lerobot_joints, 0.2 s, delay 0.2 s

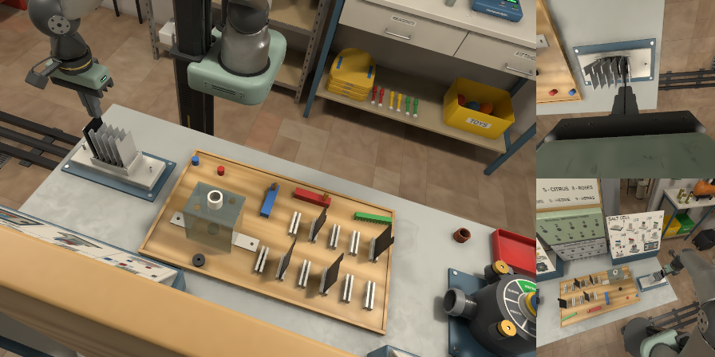R joints 87 27 -37 105 21 56 -42, -169 -438 170, 3 0 -100, -100 2 -3, 1. Torso joints 576. Base. Camera 296 -895 757, -7 59 -81, 95 28 13
{"j1.pos": 87.1, "j2.pos": 26.5, "j3.pos": -37.1, "j4.pos": 105.2, "j5.pos": 21.1, "j6.pos": 55.7, "j7.pos": -42.4, "grip.pos": 1, "t1.pos": 575.7, "forward.pos": 0.0, "left.pos": 0.0, "turn_left.pos": 0.0}

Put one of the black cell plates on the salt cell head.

{"j1.pos": 86.9, "j2.pos": 26.7, "j3.pos": -37.0, "j4.pos": 106.0, "j5.pos": 21.3, "j6.pos": 54.4, "j7.pos": -42.5, "grip.pos": 0, "t1.pos": 575.7, "forward.pos": 0.0, "left.pos": 0.0, "turn_left.pos": 0.0}
